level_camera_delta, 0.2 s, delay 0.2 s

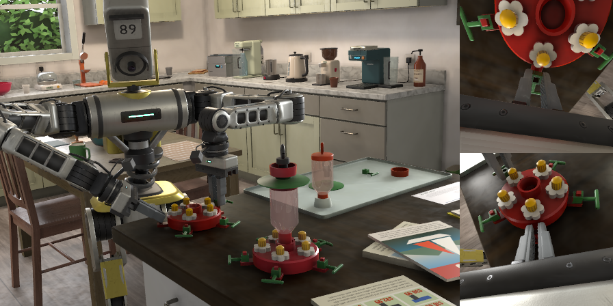R -195 454 1337, 81 57 14, 17 0 -99, 7. L -52 441 1409, -1 100 0, -70 0 71, 15. Base. Camera 486, -1 22 98, 100 5 0

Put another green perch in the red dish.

R500500500500500500493 L500517500500500500492
